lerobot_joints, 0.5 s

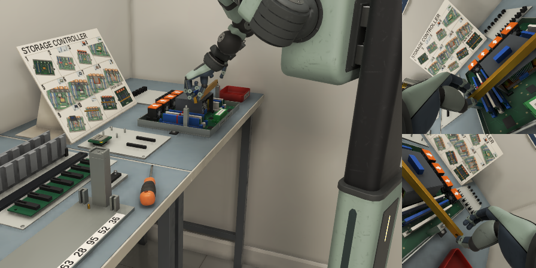R joints 123 0 -16 96 -32 6 -26, 570 -205 101, 0 0 -100, 89 46 0, 24, tips 13 21 105, 20 58 105, 6 58 105, -8 34 55. L joints 119 -11 48 114 69 10 59, 439 56 95, 0 0 -100, -87 -50 0, 0, tips 9 -33 104, 21 -46 105, 6 -45 105, -8 -36 47. Torso joints 805. Base. Camera -434 1052 481, 61 -71 -36, -75 -66 2
{"right_j1.pos": 123.1, "right_j2.pos": -0.3, "right_j3.pos": -16.0, "right_j4.pos": 96.4, "right_j5.pos": -32.5, "right_j6.pos": 6.5, "right_j7.pos": -25.9, "right_grip.pos": 30, "right_thumb_x.pos": 12.9, "right_thumb_y.pos": 21.3, "right_thumb_z.pos": 104.7, "right_index_x.pos": 19.7, "right_index_y.pos": 57.7, "right_index_z.pos": 105.2, "right_middle_x.pos": 5.5, "right_middle_y.pos": 57.6, "right_middle_z.pos": 105.2, "right_ring_x.pos": -8.2, "right_ring_y.pos": 33.7, "right_ring_z.pos": 55.4, "left_j1.pos": 119.0, "left_j2.pos": -10.7, "left_j3.pos": 48.5, "left_j4.pos": 114.2, "left_j5.pos": 68.5, "left_j6.pos": 10.4, "left_j7.pos": 58.7, "left_grip.pos": 0, "left_thumb_x.pos": 8.6, "left_thumb_y.pos": -32.6, "left_thumb_z.pos": 103.8, "left_index_x.pos": 20.5, "left_index_y.pos": -46.0, "left_index_z.pos": 105.0, "left_middle_x.pos": 6.2, "left_middle_y.pos": -44.8, "left_middle_z.pos": 104.9, "left_ring_x.pos": -8.2, "left_ring_y.pos": -36.5, "left_ring_z.pos": 47.2, "t1.pos": 804.9, "forward.pos": 0.0, "left.pos": 0.0, "turn_left.pos": 0.0}

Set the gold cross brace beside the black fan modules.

{"right_j1.pos": 120.8, "right_j2.pos": -0.2, "right_j3.pos": -15.7, "right_j4.pos": 95.7, "right_j5.pos": -31.7, "right_j6.pos": 7.9, "right_j7.pos": -26.0, "right_grip.pos": 30, "right_thumb_x.pos": 12.9, "right_thumb_y.pos": 21.1, "right_thumb_z.pos": 104.7, "right_index_x.pos": 20.2, "right_index_y.pos": 57.1, "right_index_z.pos": 105.1, "right_middle_x.pos": 6.2, "right_middle_y.pos": 56.9, "right_middle_z.pos": 105.4, "right_ring_x.pos": -8.2, "right_ring_y.pos": 33.9, "right_ring_z.pos": 55.1, "left_j1.pos": 119.0, "left_j2.pos": -10.6, "left_j3.pos": 48.5, "left_j4.pos": 114.2, "left_j5.pos": 68.5, "left_j6.pos": 10.4, "left_j7.pos": 58.7, "left_grip.pos": 1, "left_thumb_x.pos": 22.6, "left_thumb_y.pos": -62.6, "left_thumb_z.pos": 86.8, "left_index_x.pos": 15.8, "left_index_y.pos": -29.1, "left_index_z.pos": 96.6, "left_middle_x.pos": 3.2, "left_middle_y.pos": -27.1, "left_middle_z.pos": 93.2, "left_ring_x.pos": -8.2, "left_ring_y.pos": -36.5, "left_ring_z.pos": 47.2, "t1.pos": 804.9, "forward.pos": 0.0, "left.pos": 0.0, "turn_left.pos": 0.0}
